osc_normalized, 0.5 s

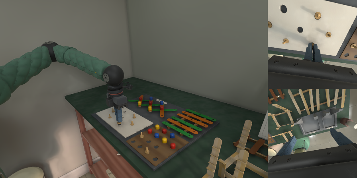R 679 -511 254, 0 0 -100, 0 -100 0, 110. L 590 169 42, 0 0 -100, 0 -100 0, 4. Base. Camera 309 -445 422, 49 80 -34, 83 -54 -9

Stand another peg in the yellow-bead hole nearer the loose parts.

[-0.002, -0.001, 0.001, 0.000, 0.000, 0.000, -1.00, 0.001, 0.001, -0.034, 0.000, 0.000, 0.000, 1.00, 0.000, 0.000, 0.002]
